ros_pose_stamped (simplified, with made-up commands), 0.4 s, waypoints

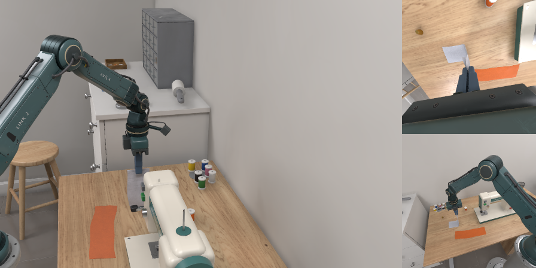R 529 -38 155, 0 0 -100, -71 -70 0, 2. Camera -417 -744 784, 81 42 -40, 47 -88 3
pose: {position: {x: 0.5294, y: -0.0380, z: 0.1551}, orientation: {x: -0.922, y: 0.387, z: 0.002, w: 0.001}}
gripper: {position: 0.0020}

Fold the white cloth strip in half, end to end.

pose: {position: {x: 0.5215, y: -0.0455, z: 0.0979}, orientation: {x: -0.922, y: 0.386, z: -0.001, w: 0.000}}
gripper: {position: 0.0044}
